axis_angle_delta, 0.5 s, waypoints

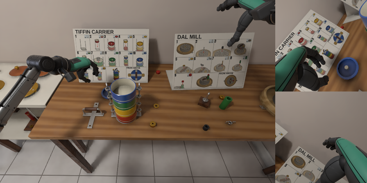R 578 -295 379, 56 10 -82, 81 14 57, 96, tips 15 -19 120, 21 113 120, 3 113 122, -12 114 118, -26 105 102. L 591 216 147, 27 -10 -96, -78 56 -28, 29, tips 15 -25 124, 24 -69 125, 6 -69 126, -10 -40 66, -21 -39 60. Base. Head 0 42. Camera 112 0 542, 70 0 -72, 0 -100 0

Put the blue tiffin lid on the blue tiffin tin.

right position: 0.0 0.0 0.0; thumb: -0.1 0.0 0.0; index: 0.0 0.0 -0.1; middle: 0.0 0.0 0.0; ring: 0.0 0.0 0.0; little: -0.1 0.2 -0.2
left position: 1.8 -6.2 -9.3; rotation: 0.38 0.47 -0.80 18.1; gripper: 2.9; thumb: 0.0 0.0 0.0; index: -0.1 0.0 0.0; middle: 0.0 0.0 0.0; ring: 0.0 0.0 0.0; little: 0.0 0.0 0.0
base: 0.0 0.0 0.0
